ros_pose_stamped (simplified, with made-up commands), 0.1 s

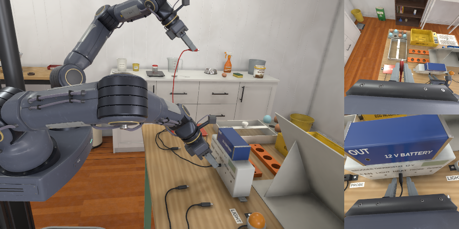R 625 -37 64, 63 9 -77, 13 -99 0, 26. L 550 235 421, 69 10 -72, 14 -99 0, 11. Base. Camera 430 -759 524, 5 93 -37, 100 -3 6
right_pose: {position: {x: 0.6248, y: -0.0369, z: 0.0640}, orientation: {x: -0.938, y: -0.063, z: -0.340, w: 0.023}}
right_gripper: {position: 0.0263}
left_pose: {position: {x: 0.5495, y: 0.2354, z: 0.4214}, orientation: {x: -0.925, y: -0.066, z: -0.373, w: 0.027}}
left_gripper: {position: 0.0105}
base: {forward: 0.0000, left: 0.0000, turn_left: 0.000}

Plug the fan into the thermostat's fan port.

right_pose: {position: {x: 0.5906, y: -0.0517, z: 0.0856}, orientation: {x: -0.938, y: -0.068, z: -0.340, w: 0.024}}
left_pose: {position: {x: 0.5492, y: 0.2352, z: 0.4216}, orientation: {x: -0.925, y: -0.066, z: -0.373, w: 0.027}}
left_gripper: {position: 0.0005}
base: {forward: 0.0002, left: 0.0001, turn_left: 0.000}
